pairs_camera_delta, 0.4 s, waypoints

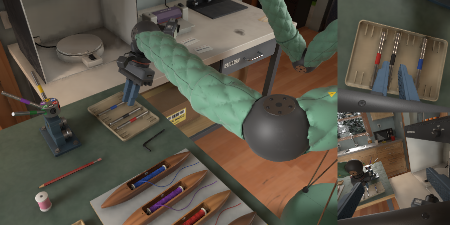R 140 -484 1086, -92 30 -24, -38 -60 70, 110. L -127 -39 956, -30 88 37, -68 -47 56, 17. Camera 643, 0 -77 -64

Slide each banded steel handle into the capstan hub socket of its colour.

R: rotation rx=+0.1 ry=+0.0 rz=+0.0 | L: position x=-13 y=+43 z=+17
